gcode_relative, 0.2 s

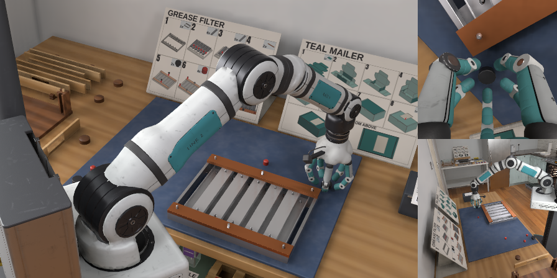R 720 110 842, 0 0 -100, 75 66 0, 44, tips 0 -30 147, 28 -9 147, 17 24 147, -18 25 147, -29 -10 147. Base. Camera -183 -720 1833, 42 69 -59, 87 -50 4

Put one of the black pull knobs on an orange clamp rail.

G91 G1 X0.5 Y-0.3 Z-5.1 A0.0 B0.0 C0.0 S44.1
